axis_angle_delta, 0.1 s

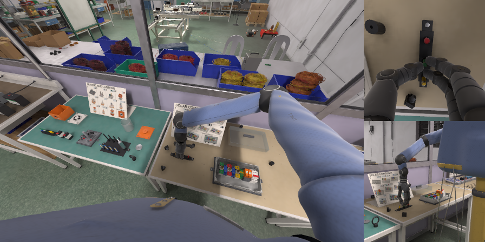R 514 119 45, 0 0 -100, -100 0 0, 0, tips 0 -13 176, 15 12 179, -15 8 176. Base. Camera 132 16 905, 62 16 -77, 24 -97 0

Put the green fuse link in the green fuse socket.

position: 0.0 -0.1 1.1; thumb: 0.0 0.5 -0.2; index: 0.0 -0.6 -0.2; middle: 0.0 0.0 0.0
base: 0.0 0.0 0.0
